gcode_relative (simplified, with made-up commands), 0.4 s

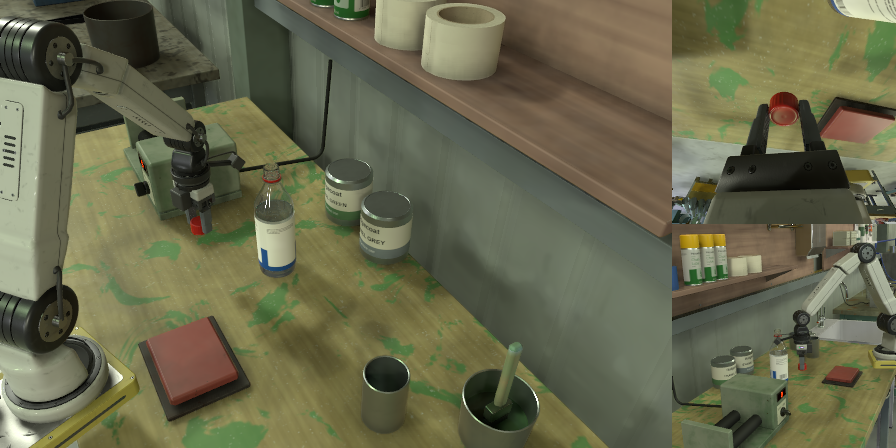R 476 133 127, 0 0 -100, 0 -100 0, 33. Camera -42 -631 799, 61 51 -61, 64 -77 1

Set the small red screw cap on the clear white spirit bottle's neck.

G91 G1 X30.9 Y-30.5 Z84.6 A0.0 B0.0 C0.0 S23.4
